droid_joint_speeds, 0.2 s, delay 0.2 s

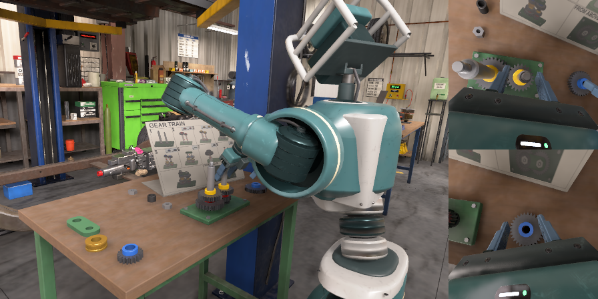R joints 101 79 -116 130 -123 48 43, 438 -273 932, 55 20 -81, 35 -94 0, 58. L joints 109 5 -110 112 -113 75 109, 426 -49 976, 56 -4 -83, -7 -100 0, 53. Torso joints 391. Base. Camera -213 778 1305, 60 -77 -22, -78 -62 4

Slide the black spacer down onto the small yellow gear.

[0.01, 0.00, 0.01, 0.01, 0.02, 0.02, 0.00, 0.47, -0.03, 0.19, -0.09, -0.55, 0.18, -0.30, -0.80, 0.51, -0.005, 0.000, 0.000, 0.00]
